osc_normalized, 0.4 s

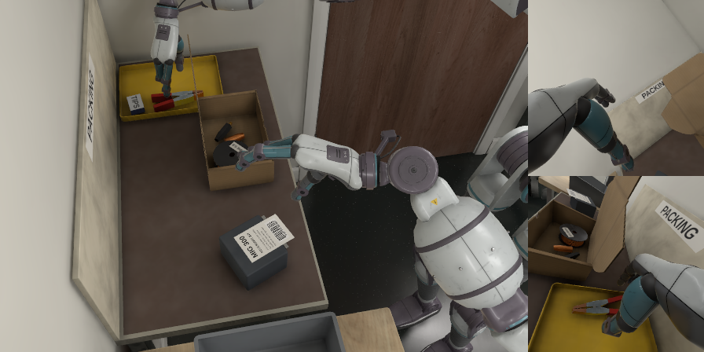R 608 -723 894, 1 0 -100, 63 78 1, 58, tips 21 4 153, 21 111 155, 9 55 92. L 576 -149 1109, 62 -35 -71, -61 36 -71, 119, tips 22 14 152, 30 -130 154, 6 -130 154. Base. Camera 835 374 1888, -25 -55 -80, -91 42 0

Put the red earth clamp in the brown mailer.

[-0.008, -0.005, -0.321, 0.004, 0.002, 0.026, 0.34, 0.000, 0.082, 0.000, -0.001, -0.081, 0.000, 0.000, 0.000, 0.000, 0.000, 0.000, 0.000, 0.000, 0.000, 0.000, -1.00, 0.000, 0.000, 0.000, 0.000, 0.000, 0.000, 0.000, 0.000, 0.000, 0.000, 0.000, 0.000]
